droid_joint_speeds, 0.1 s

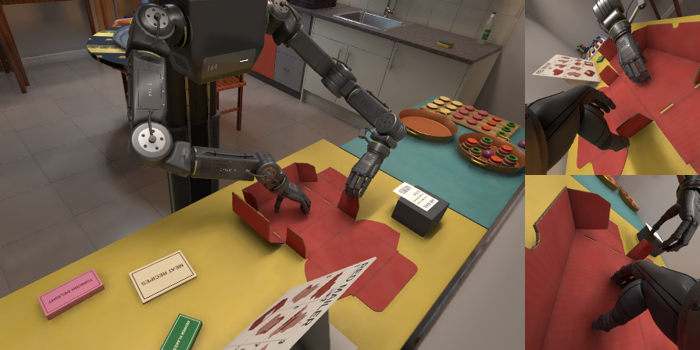R joints 45 31 -83 94 47 -40 5, 444 -6 14, 1 1 -100, 47 88 1, 70, tips 13 -2 105, 18 81 105, 3 81 105, -11 82 103, -24 82 89. L joints 46 32 -48 70 88 -68 -71, 557 142 97, 7 -7 -99, -5 100 -8, 52, tips 13 -8 105, 18 -71 106, 4 -74 105, -11 -74 102, -24 -79 90. Torso joints 806. Base. Camera 915 -619 718, -56 57 -61, 66 74 8

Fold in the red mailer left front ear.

[0.00, 0.00, 0.00, 0.00, 0.00, 0.00, 0.00, 0.08, 0.000, 0.000, 0.000, 0.000, 0.000, 0.000, 0.000, 0.000, 0.000, 0.000, 0.000, 0.000, 0.000, 0.000, 0.000, -0.04, -0.01, 0.06, -0.07, 0.10, 0.01, -0.12, 0.50, 0.000, -0.029, -0.003, 0.000, -0.028, 0.001, 0.000, -0.014, 0.000, 0.000, -0.034, 0.001, 0.000, 0.000, 0.000, 0.000, 0.000, 0.000, 0.00]
